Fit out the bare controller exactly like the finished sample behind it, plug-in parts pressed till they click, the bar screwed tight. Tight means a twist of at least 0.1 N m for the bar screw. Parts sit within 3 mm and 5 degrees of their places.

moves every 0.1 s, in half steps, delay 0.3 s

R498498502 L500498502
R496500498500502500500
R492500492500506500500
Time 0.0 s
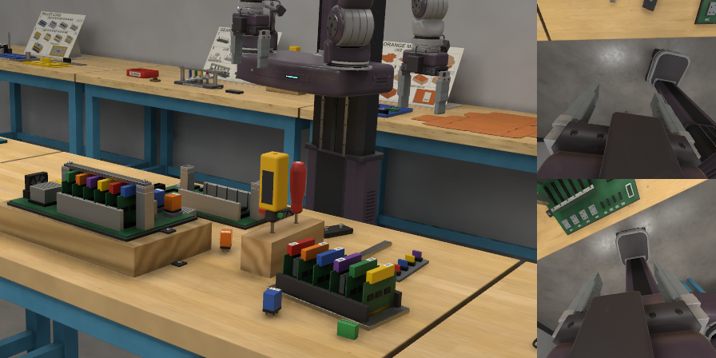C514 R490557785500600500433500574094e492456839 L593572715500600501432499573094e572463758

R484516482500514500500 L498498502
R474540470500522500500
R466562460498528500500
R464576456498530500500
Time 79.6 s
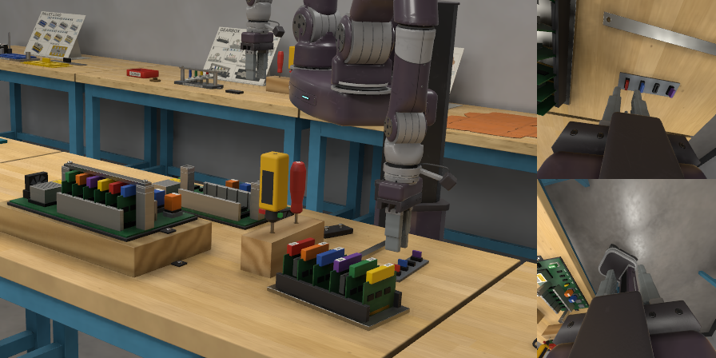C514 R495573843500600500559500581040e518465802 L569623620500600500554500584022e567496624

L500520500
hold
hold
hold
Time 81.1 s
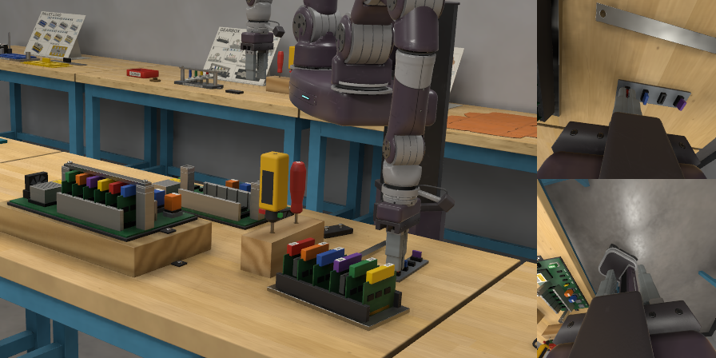C514 R495573842500600500559500581040e518465803 L569633620500600500554500584004e568506621

L494388502
L486380504502498500500
L468382510502492500500
L446388518502488500500
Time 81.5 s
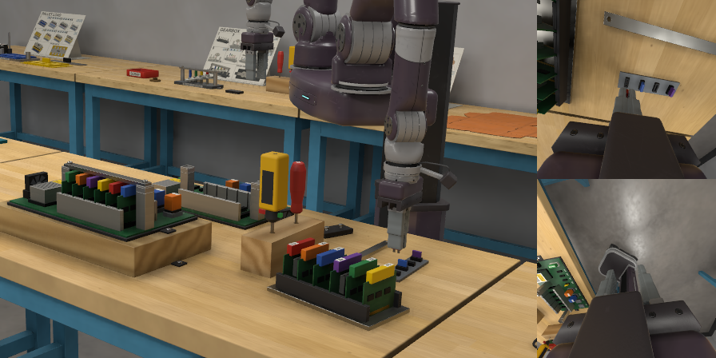C514 R495573842500600500559500581040e518465802 L569620620500600499554501584004e567493625

L424404526502484502500
L410420530504480502500
L400434536504476502500
L396444542502476504500
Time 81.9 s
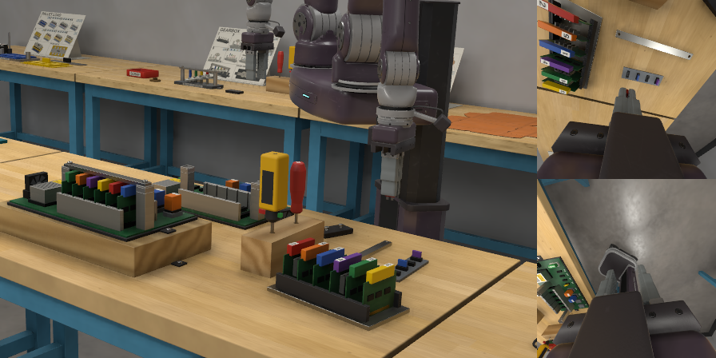C514 R495573842500600500559500581040e518465802 L563594622501600498549501587004e559470641

L394454548502474504500e466476574
L394462554502472504500
L396470560502472504500
L398476564504470504500
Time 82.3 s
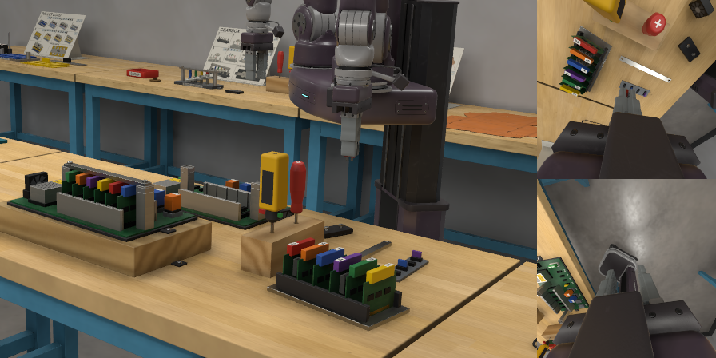C514 R495573843500600500559500581040e518465802 L545581628502600499536500593004e547459659

L400484570504470504500
L402488574504468504500
L408494580504468504500
L414500588504468504500
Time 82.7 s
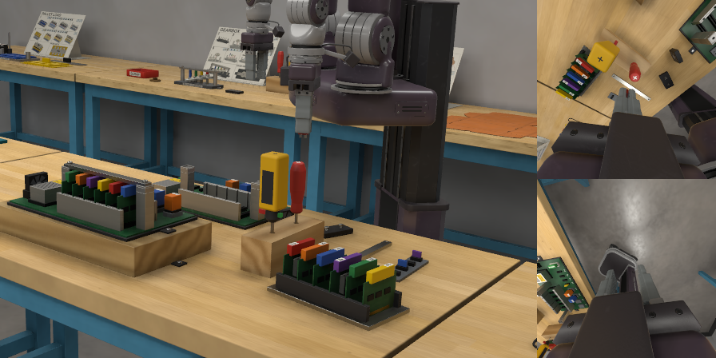C514 R495573843500600500559500581040e518465802 L520572642502600498514501599004e542456671

L420504592504468504500
L424508596504468504500
L430514600504468504500
L438520604504470502500
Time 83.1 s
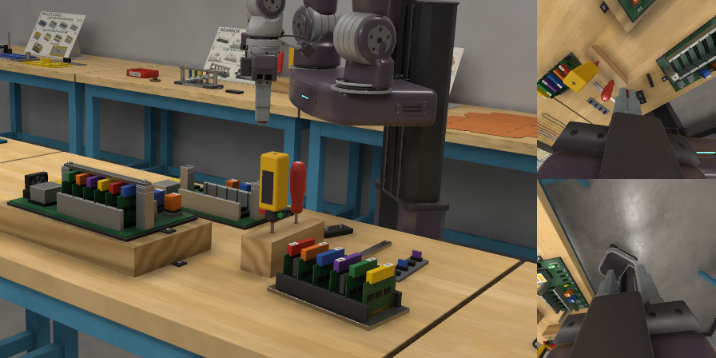C514 R495573843500600500559500581040e518465802 L500571658502600498490502599004e535456676

L446524606504470502500
L452528608504470502500
L458532610504470502500
L466536610504470502500
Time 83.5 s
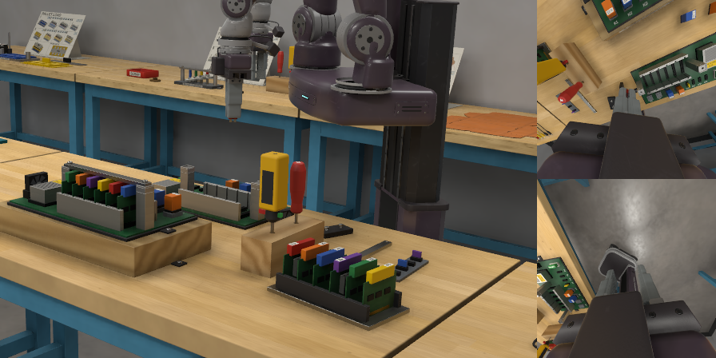C514 R495573843500600500559500581040e518465802 L485574679501600498467502594004e524459684

L473542612504472502500
L477548612504472502500
L482554610504474502500
L486560608504474502500
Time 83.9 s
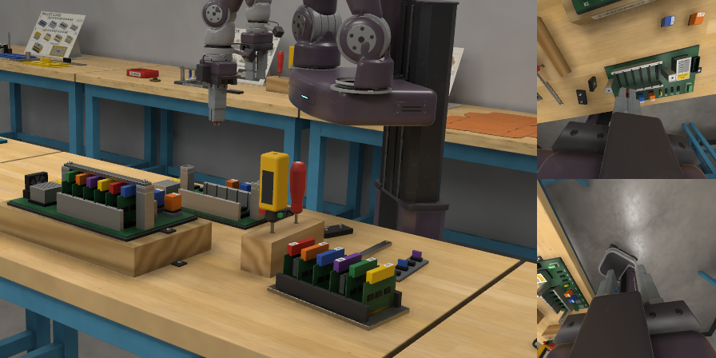C514 R495573843500600500559500581040e518465802 L475581703501600498447502585004e513466695

L492566604504476502500
L496574600504478500500
L498586590504480500500
L500594578502482502500
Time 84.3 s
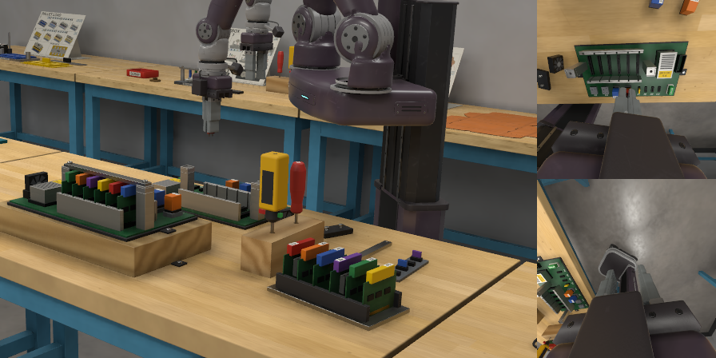C514 R495573843500600500559500581040e518465802 L470593726501600499431501572004e505477710

L502598560502488502500
L504594540504492502500
L504572520
L502548506
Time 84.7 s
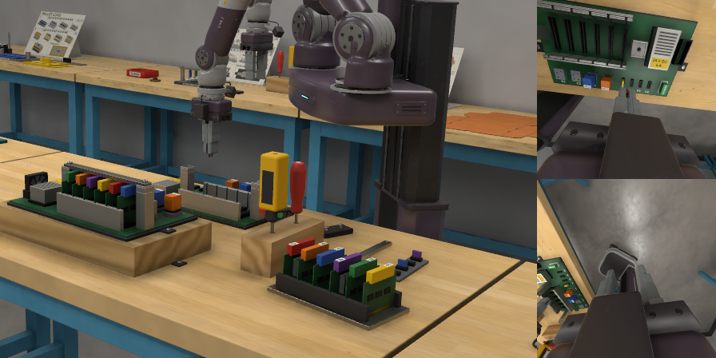C514 R495573843500600500559500581040e519465802 L469611746501600499421502561004e499494725

L502524500
hold
hold
hold
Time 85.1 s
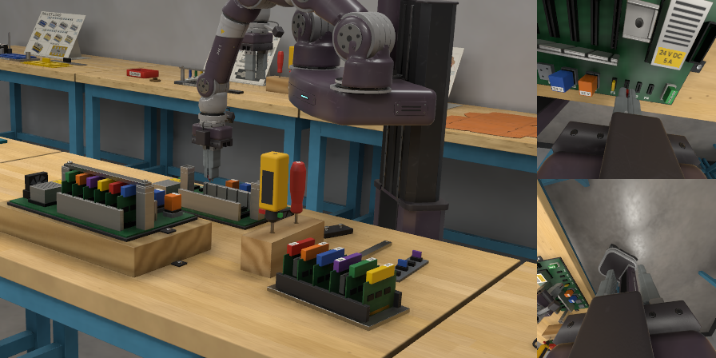C514 R494573843500600500559500581040e519465802 L469627751501600500419501558004e497508731

hold
hold
L504498496
hold
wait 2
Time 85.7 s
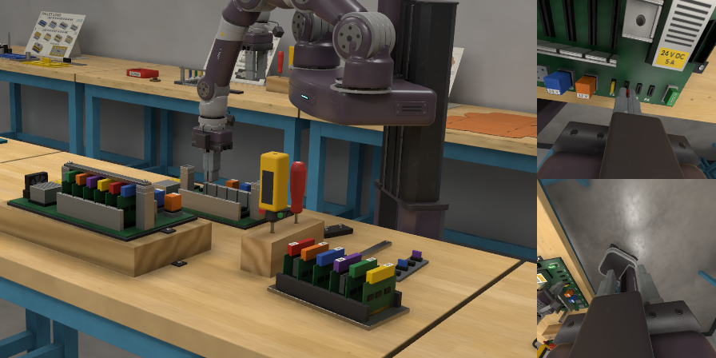C514 R495573843500600499559500581040e519465802 L469628751500600500419500558004e496509731

L500504500
L500510498
L500512498
L502512498
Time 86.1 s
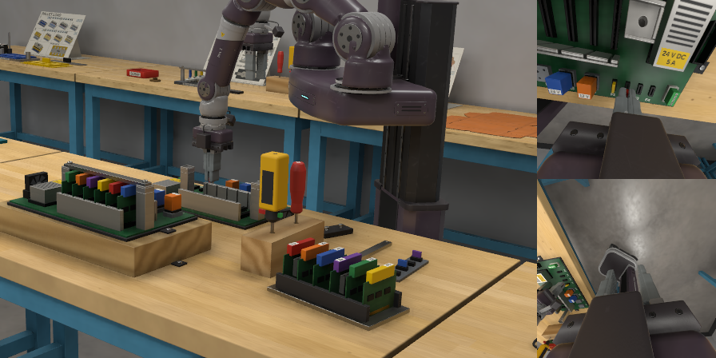C514 R495573843500600499559500581040e519465802 L470628751500600500419500558004e496509731

L502510498
L502508500
L502508498
L502510498
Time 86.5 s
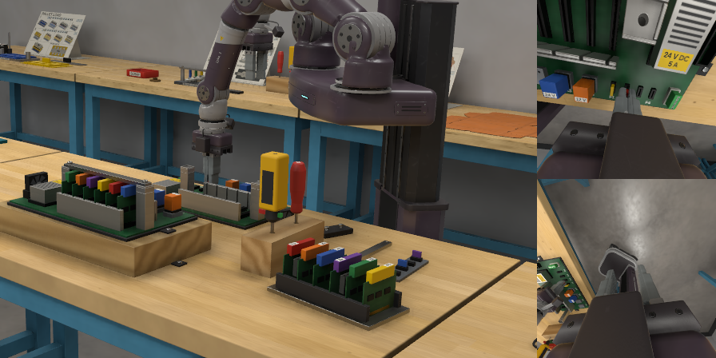C514 R495573843500600499559500581040e519465802 L470630751500600500419500558004e496511731

L502514498
L502516498
L502520498
L502522498
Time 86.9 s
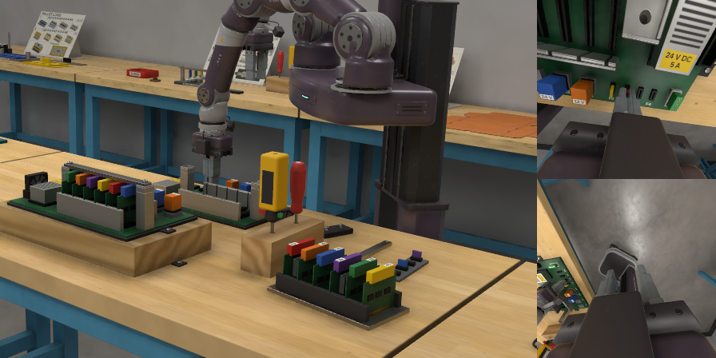C514 R495573843500600499559500581040e518465802 L470631751500600500419500558004e496512731

L502524498
hold
hold
L502506498
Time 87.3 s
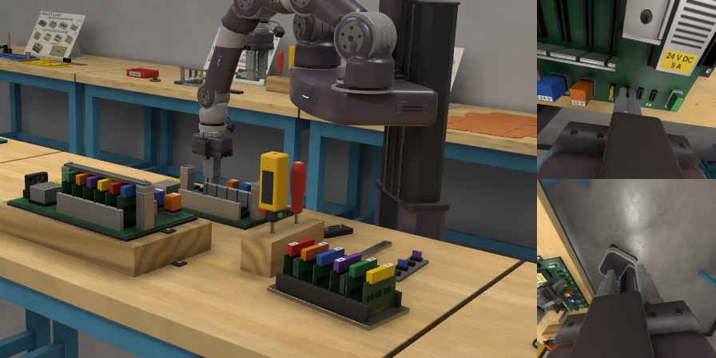C514 R495573843500600500559500581040e518465802 L470633751500600500419500558004e496514732

L504498500
L504496500
hold
L504496500500500500500
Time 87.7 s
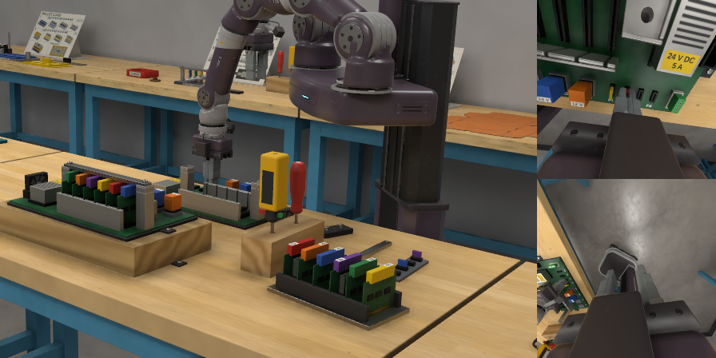C514 R495573843500600499559500581040e518465802 L470633751500600500419500558004e496514732

hold
hold
L502496500500500500514
hold
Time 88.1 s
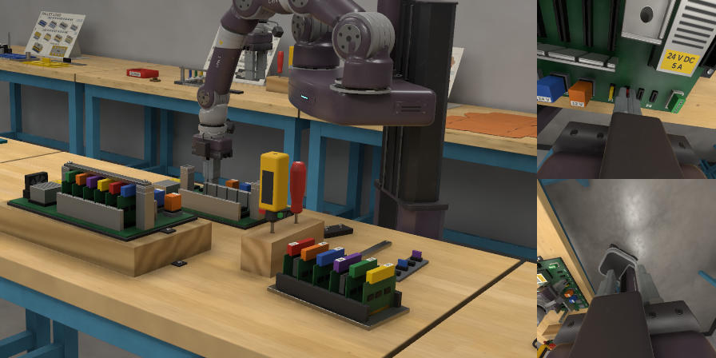C514 R494573843500600499559500581040e519465802 L470633751500600500419500558004e496513732

hold
hold
L502500498
hold
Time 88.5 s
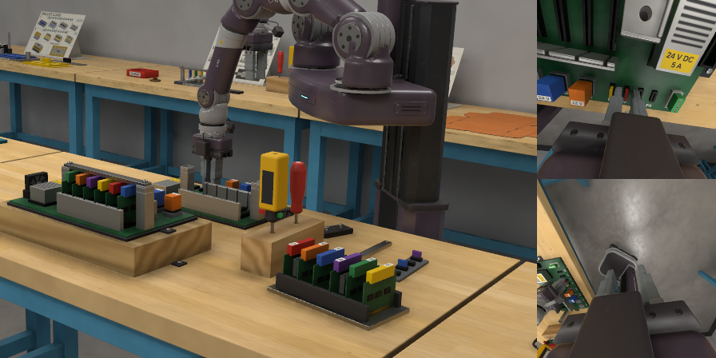C514 R494573843500600499559500581040e519465802 L470632751500600499419500558018e496513732

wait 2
L502482498
L502462496
L500434486500502500500
L500414474500504498500
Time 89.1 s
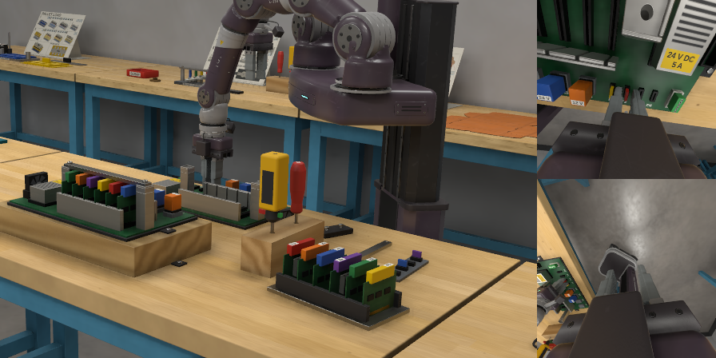C514 R495573843500600499559500581040e519465802 L470632751500600500419500558018e496513732

L498402450500508498500
L496402428500512500500
L496410412498516500500
L498418402498518498500
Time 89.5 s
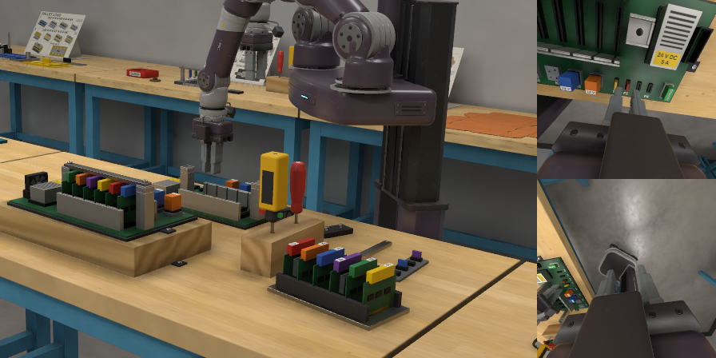C514 R494573843500600499559500581040e518465802 L470622750500600500419500559018e498501728

L500428394498520498500
L502436390498520500500
L507442388498522500500
L513446386498524498500
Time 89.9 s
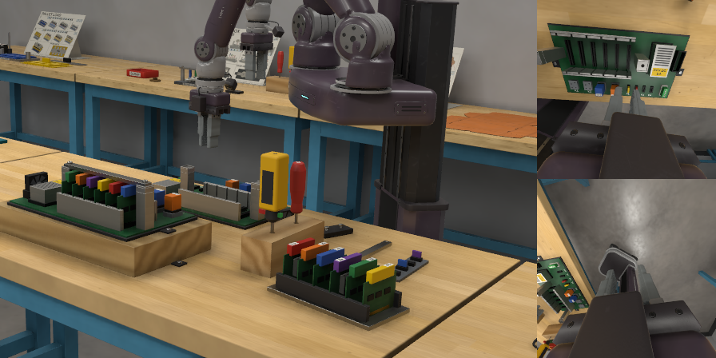C514 R495573843500600499559500581040e518465802 L469600731500600501427500568018e501483714

L517450384496526498500
L523454384496526500500
L531460384496528500500
L539464386498530498500
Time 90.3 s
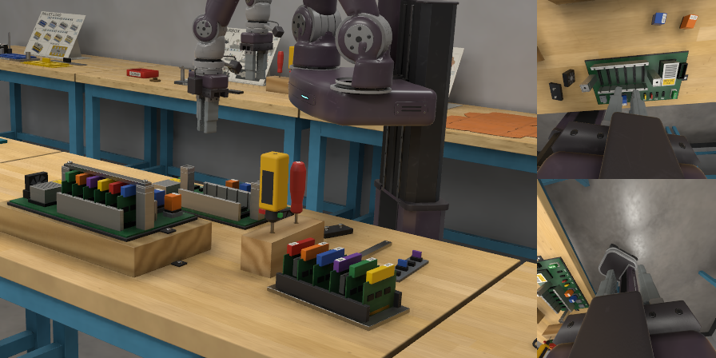C514 R495573843500600499559501581040e518465802 L470587708500600501439499579018e507471698

L548466390498530498500
L556472394496530500500
L566476398496532500500
L576480406496532498500
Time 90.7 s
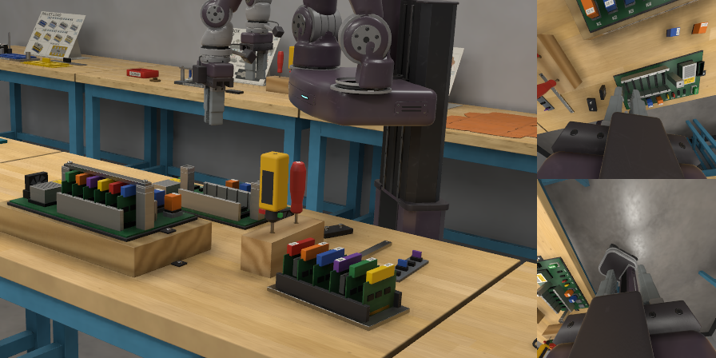C514 R495573843500600499559501581040e518465802 L477578684500600501457499590018e517464685

L586486414496532498500
L592492420496534498500
L600496430498534498500
L608500440498532498500
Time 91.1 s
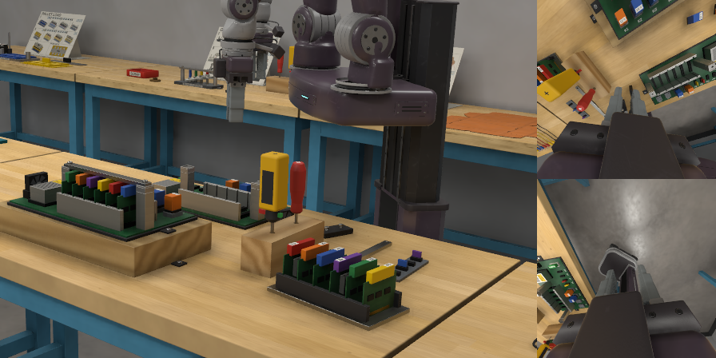C514 R495573843500600499559500581040e518465802 L490573663499600501479499598018e529459676

L614506449496530496500
L616512457496530496500
L618516467498530496500e532498488
L620522473498528496500e530502482
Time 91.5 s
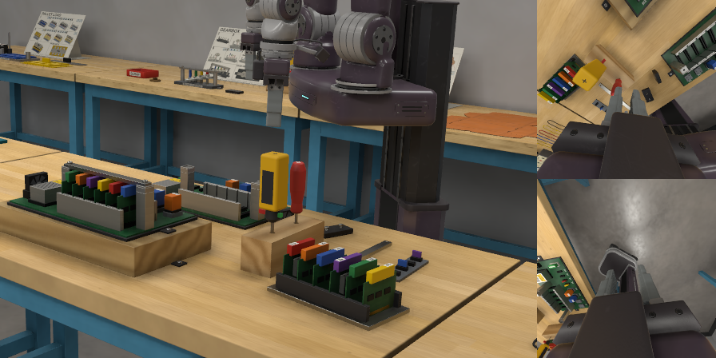C514 R495573843500600499559500581040e518465802 L511572648498600501503499600018e540456673

L622528481496526496500e530508474
L622534487498526496500e536514464
L620540493498524496500e544520452
L618548497498522494500e556526444
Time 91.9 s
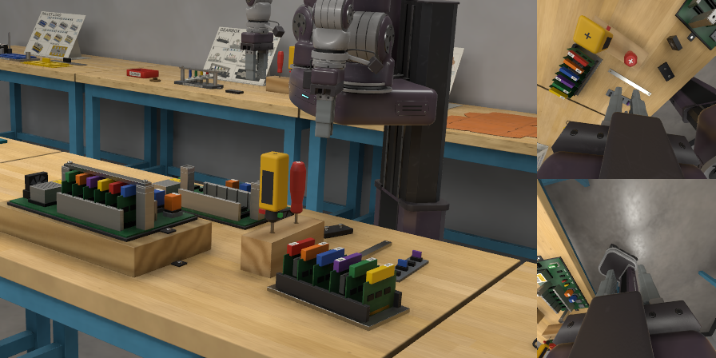C514 R495573843500600499559500581040e518465802 L536575641498600501525500597018e548456670

Re498492506 L612558501498522494500e566540444
Re496490506 L606570506500520496500e578556452
L594584510500516496500
L574598510498512496500
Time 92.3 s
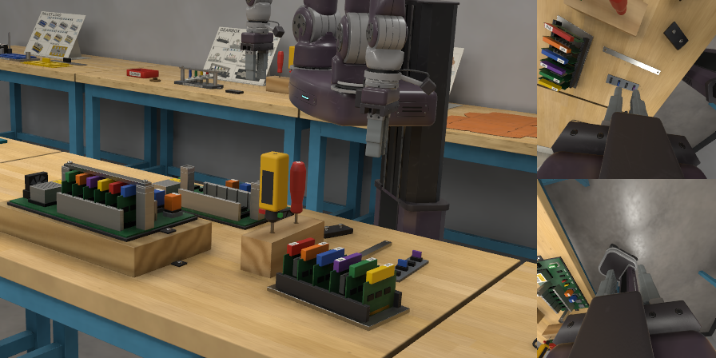C514 R495573843500600499559501581040e518465802 L561584640498600500542501591018e558460660

L544602506498508496500
L518596498
L504572498
L498548502
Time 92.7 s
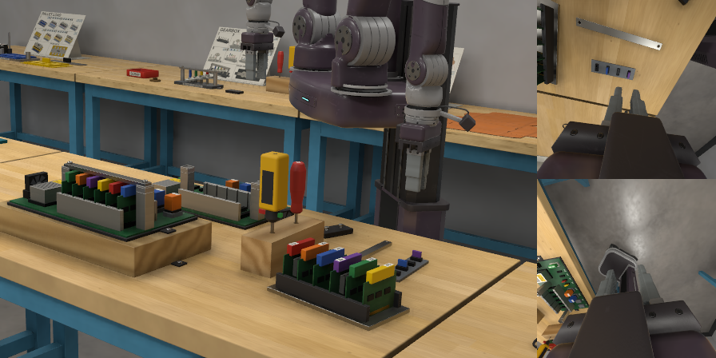C514 R495573843500600499559501581040e518464803 L581602642499600500553500585018e577476647

L498522500
hold
hold
hold
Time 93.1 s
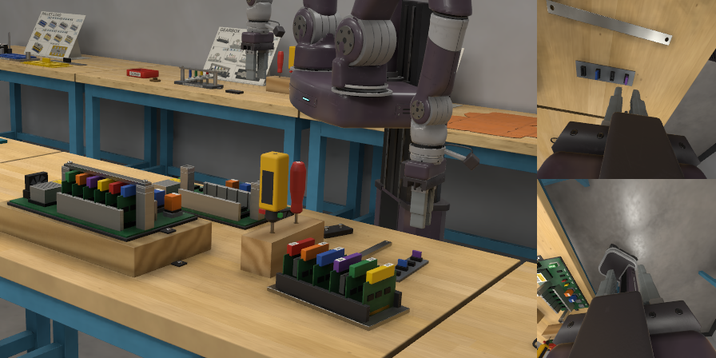C514 R495573842500600500559500581040e518464803 L583619642500600500554500584018e584492639

hold
L498500500
hold
L498500500
L498500500
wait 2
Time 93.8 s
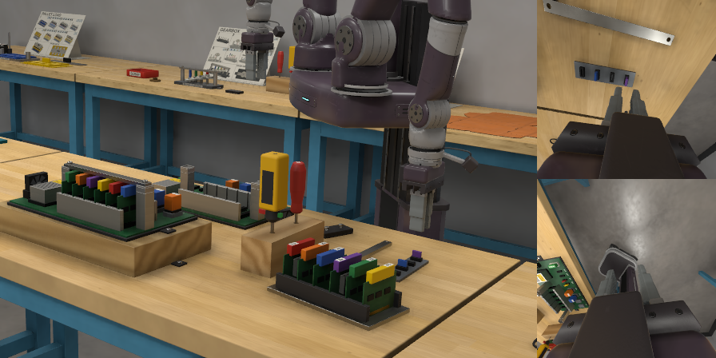C514 R495573843500600500559500581040e518464803 L583620642500600500554500584018e584493639

L498506500500500500504
L498516500
L498530500
L498540500
L498544500
L500542500
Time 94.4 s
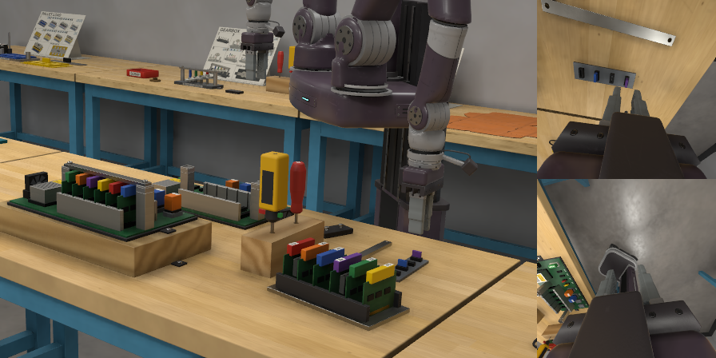C514 R495573843500600500559500581040e518464803 L583622642500600500554500584022e584494638

L500530500
L498518502
L498508500
hold
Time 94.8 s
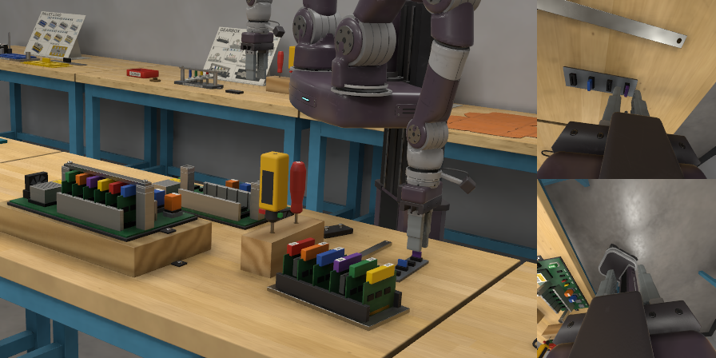C514 R495573842500600500559500581040e518464803 L583631642500600500554500584022e587504634

hold
L500500500500500500478
hold
hold
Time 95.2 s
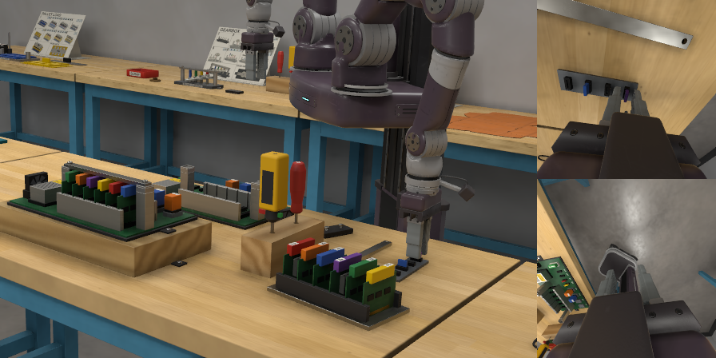C514 R495573842500600500559500581040e518464803 L583634642500600500554500584022e587507634

hold
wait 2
L498482500
L498462500
L498434500
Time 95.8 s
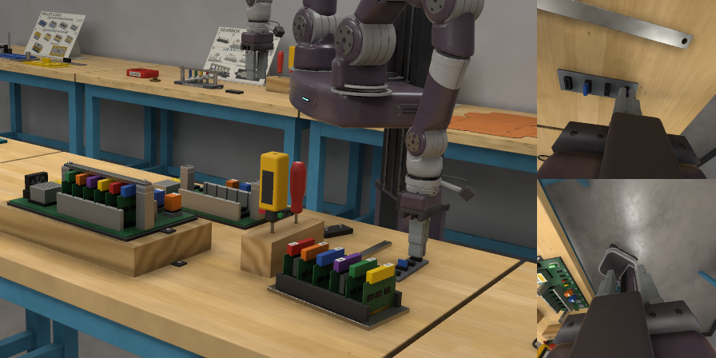C514 R495573842500600500559500581040e518464803 L583634642500600500554500584004e587507634

L498410502
L494390502
Re500502500 L484384500502498502500e454384552
L462386498502494502500
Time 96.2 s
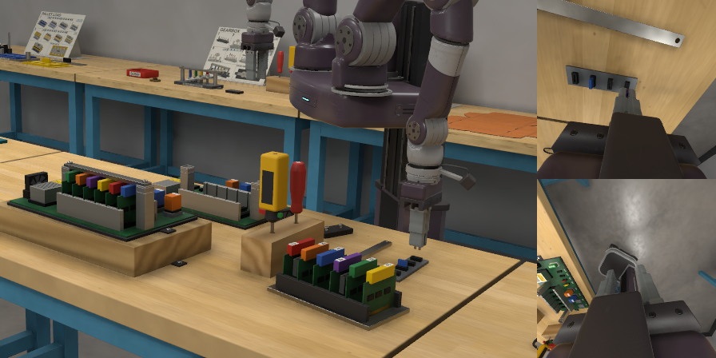C514 R495573842500600500559500581040e518464803 L583626642500600499554500584004e585499636

L438398496502490500500
L414414496502486502500
L400432498502482502500e416446558
L390444498502480502500e424462562
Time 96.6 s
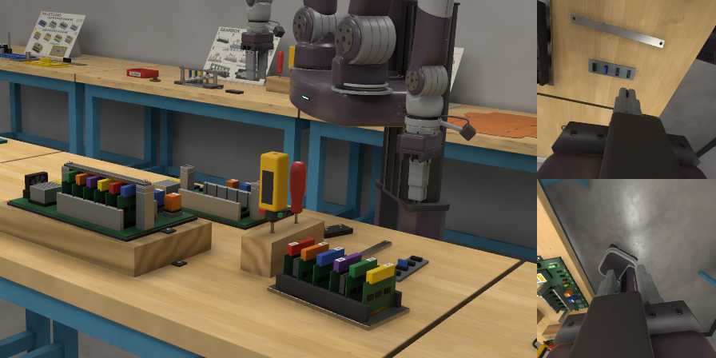C514 R495573843500600500559500581040e518464803 L579601641500600499552501585004e574474648

Re500500502 L384452501502478504500e438470556
L380460507502478506500
L380468511502476506500
L380476517502474504500
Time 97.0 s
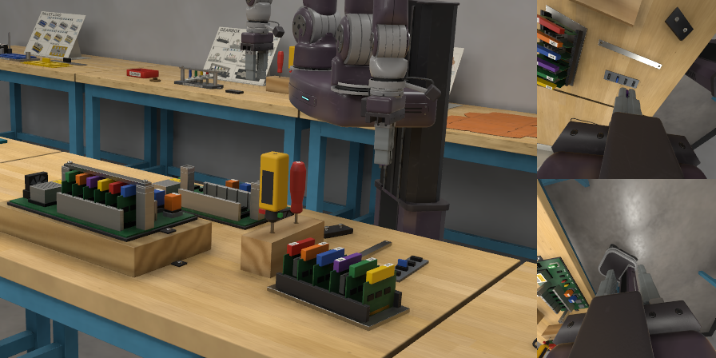C514 R495573843500600500559500581040e518465803 L562587640502600499542500591004e556461662

L380480523502474504500
L382486531502474506500
L384490537502472506500
L388496547504470504500
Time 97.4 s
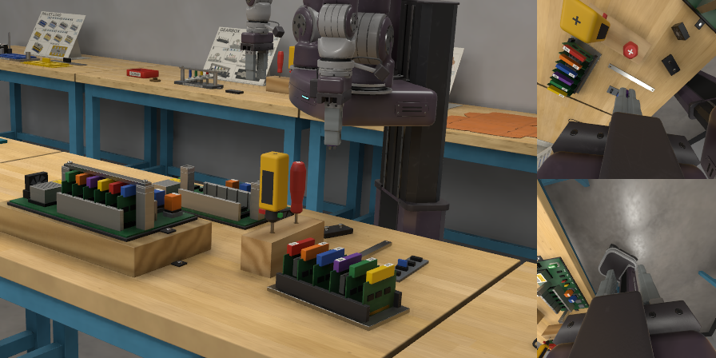C514 R495573843500600500559500581040e518464803 L534578642502600499524501597004e546458669

L392500552504470504500
L398504560502470504500
L404508570502468504500
L412514578504468504500
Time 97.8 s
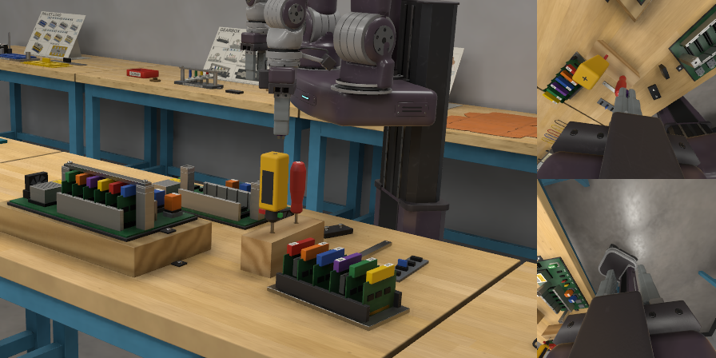C514 R495573843500600500559500581040e518464803 L509576649502600499503501600004e536458672

L420518584504470502500
L428520590504470502500
L436524598504470502500
L446528602502470502500
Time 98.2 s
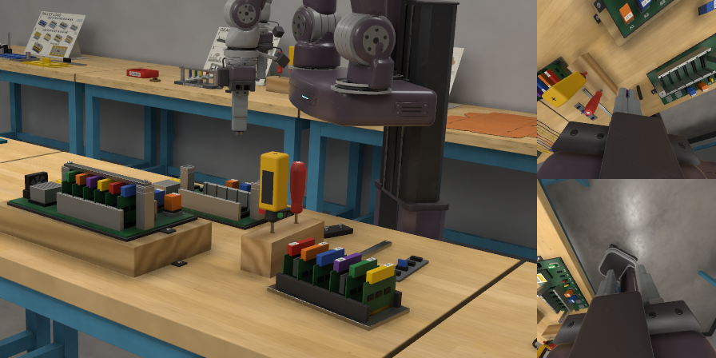C514 R495573843500600500559500581040e518464803 L488578663501600498480502598004e524462676

L454530604502472502500
L462532608504472502500
L470536610504472502500
L477538612504474502500
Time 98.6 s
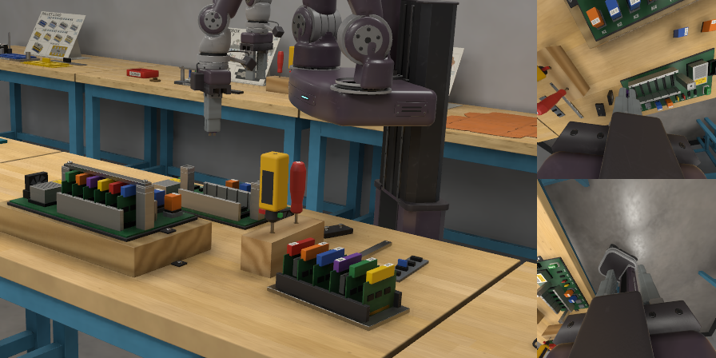C514 R495573843500600500559500581040e518464803 L474583684501600498459502591004e512467685

L483542612504476502500
L489546612502476502500
L492548610502478502500
L496552610504478500500
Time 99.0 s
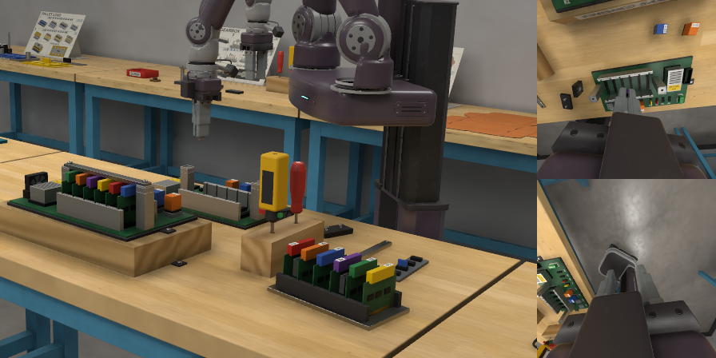C514 R494573843500600500559500581040e518464803 L467590704501600499443502582004e504475699

L500558606504480500500
L504566602502482502500
L506574596502482502500
L508580576504486502500
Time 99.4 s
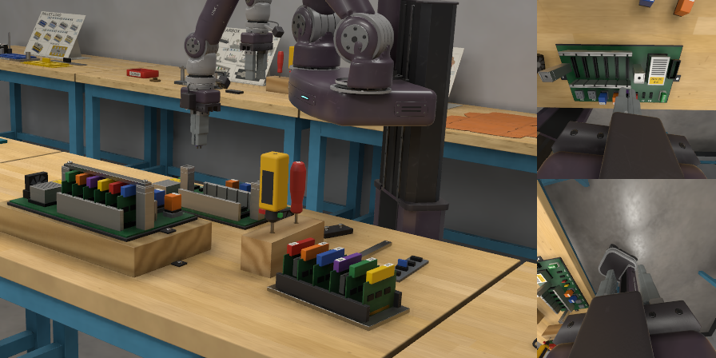C514 R494573843500600500559500581040e518464803 L464600728500600498430501571004e499486714

L506580556504490502500
L504564530
L504544512
L502520502
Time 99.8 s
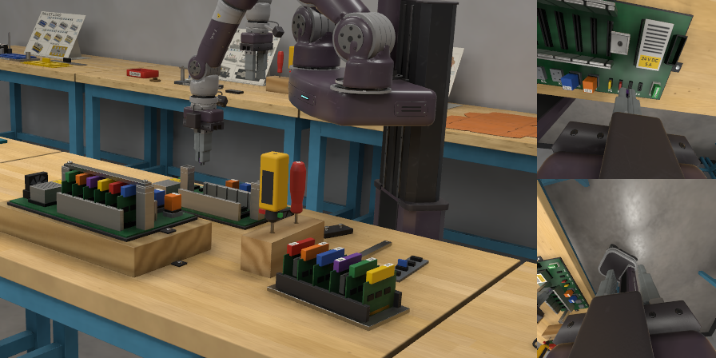C514 R495573843500600500559500581040e518464803 L464617751500600499420501560004e497503728

L502506498500498500500
hold
L502500498500500500500
hold
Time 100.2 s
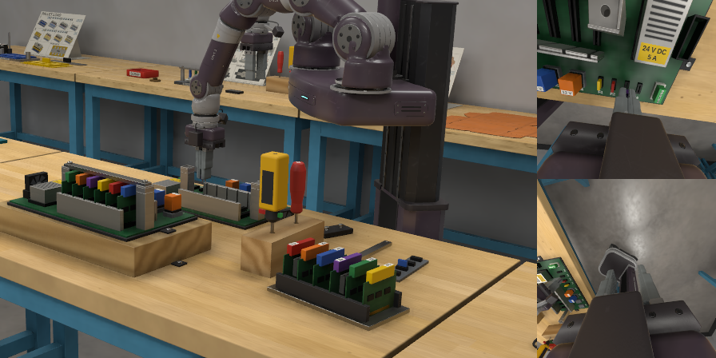C514 R494573843500600500559500581040e518464802 L464627755500600500419500559004e496512732

hold
L502504498
L502508500
L502512500
L502512498
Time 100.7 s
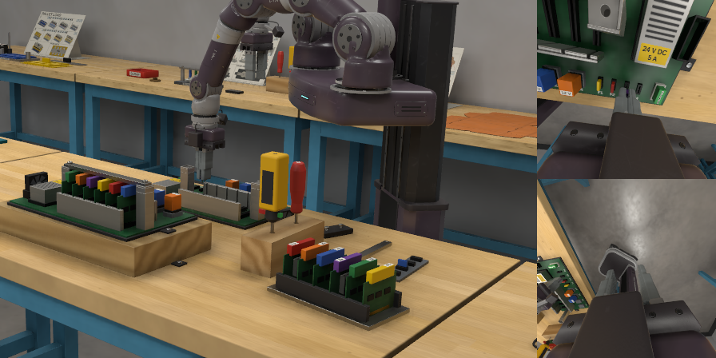C514 R495573843500600499559500581040e518464803 L464628755500600500419500558004e496512732

L502510498
L502508498
L502508498
L502508498
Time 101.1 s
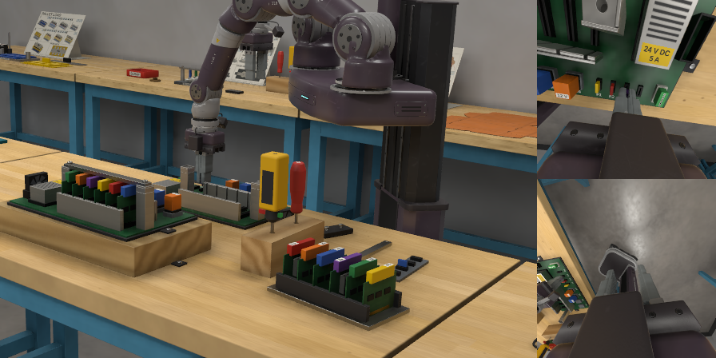C514 R495573843500600499559500581040e518464803 L464630755500600500419500558004e495515732

L502512500
L502516500
L502520500
L502522500
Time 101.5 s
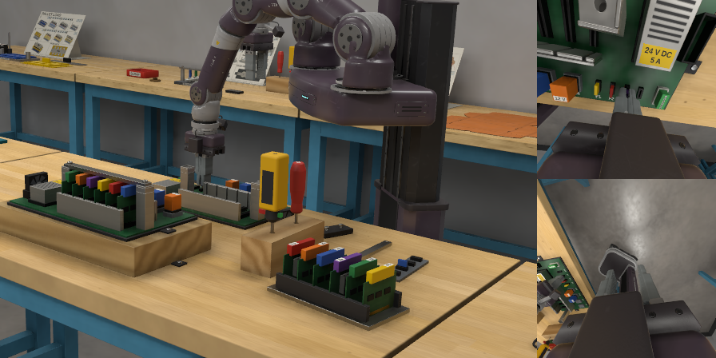C514 R495573843500600500559500581040e518464803 L464631755500600500419500558004e495516732

L502524500
hold
hold
L502514500
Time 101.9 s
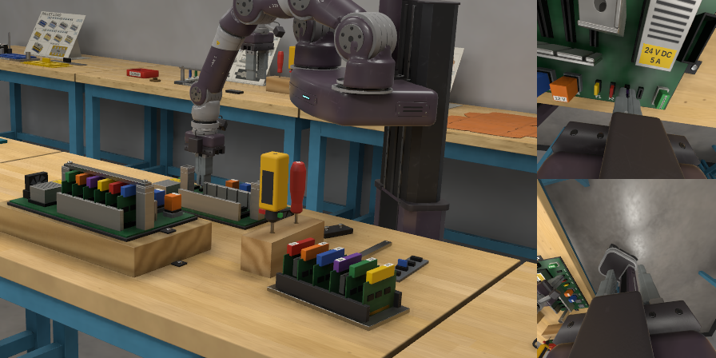C514 R495573842500600500559500581040e518464803 L464631755500600499419500558004e495516732

L502506500
L504504502
hold
L504504504
hold
